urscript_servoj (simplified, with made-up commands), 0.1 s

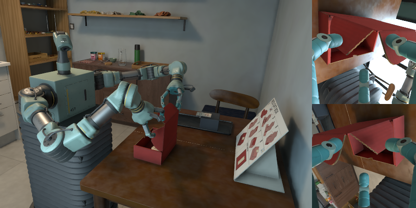R joints 78 29 -46 91 128 -105 -134, 563 -53 208, 13 67 -73, -65 -50 -58, 72, tips 0 -44 147, 38 22 146, -38 22 146. L joints 96 53 -78 90 -85 85 -31, 556 196 203, 17 -66 -73, 67 -47 58, 72, tips 0 44 147, 38 -22 147, -38 -22 146. Torso joints 194. Base. Camera 933 -850 620, -39 86 -34, 90 43 4
right: servoj([1.3619, 0.5058, -0.8083, 1.5800, 2.2255, -1.8375, -2.3448])
right: rq_move(126)
right: set_thumb([0.000, -0.044, 0.147])
right: set_index([0.038, 0.022, 0.146])
right: set_middle([-0.038, 0.022, 0.146])
left: servoj([1.6692, 0.9243, -1.3637, 1.5676, -1.4852, 1.4876, -0.5413])
left: rq_move(126)
left: set_thumb([0.000, 0.044, 0.147])
left: set_index([0.038, -0.022, 0.147])
left: set_middle([-0.038, -0.022, 0.146])
set_torso([0.194])
set_base([0.000, 0.000, 0.0000])

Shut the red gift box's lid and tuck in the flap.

right: servoj([1.3398, 0.4625, -0.8194, 1.6154, 2.1629, -1.8018, -2.3204])
right: rq_move(125)
left: servoj([1.6497, 0.9237, -1.3578, 1.6149, -1.4855, 1.4382, -0.4870])
left: rq_move(125)
